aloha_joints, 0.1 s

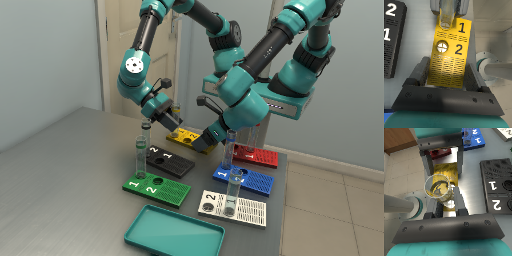R joints -4 59 74 45 62 60, 685 -39 56, -12 84 -52, 99 14 0, 24. L joints -7 55 86 32 40 73, 666 56 24, 1 -65 -76, -100 -3 1, 74. Camera 1372 399 484, -77 -43 -47, -52 85 8
[-0.117, 0.957, 1.506, 0.559, 0.703, 1.279, 0.78, -0.062, 1.032, 1.294, 0.782, 1.075, 1.040, 0.26]

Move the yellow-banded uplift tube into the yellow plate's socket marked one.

[-0.116, 0.962, 1.506, 0.559, 0.700, 1.275, 0.68, -0.064, 1.029, 1.296, 0.777, 1.072, 1.044, 0.00]
